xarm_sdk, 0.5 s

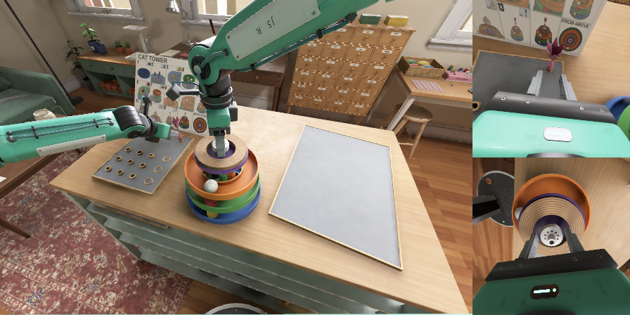R 522 44 220, 0 0 -100, 99 14 0, 56. L 730 255 92, 67 -24 -70, -35 -94 -1, 35. Base. Camera 137 2 560, 70 0 -71, 0 -100 0
right.set_servo_cartesian([521.7, 44.2, 219.7, 180.0, 0.1, 98.0])
right.set_gripper_position(432)
left.set_servo_cartesian([729.8, 254.7, 91.7, -179.1, -45.2, -21.0])
left.set_gripper_position(274)
base.move(0.0, 0.0, 0.0)

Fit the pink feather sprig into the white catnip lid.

right.set_servo_cartesian([522.4, 43.7, 220.1, 180.2, 0.1, 155.9])
left.set_servo_cartesian([730.0, 254.7, 91.6, -179.0, -45.2, -21.1])
base.move(0.1, 0.0, 0.0)
